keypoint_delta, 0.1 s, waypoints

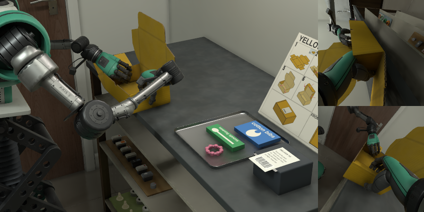R -72 815 1695, -17 94 31, -44 -35 83, 52, tips 15 14 124, 21 80 125, 4 83 125, -13 80 122, -27 80 109. L -159 839 1889, 67 66 34, -45 0 89, 0, tips 14 -37 124, 20 -48 125, 4 -50 124, -12 -50 120, -28 -49 109. Base. Camera 1679, -2 45 89, 100 3 0

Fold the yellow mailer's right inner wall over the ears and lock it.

R499504507497495502511512476t500504500i500496501m500498500r500498500l500498500 L499512503504497500504497500t504471487i499514493m501503498r500500500l501501499 B500500500
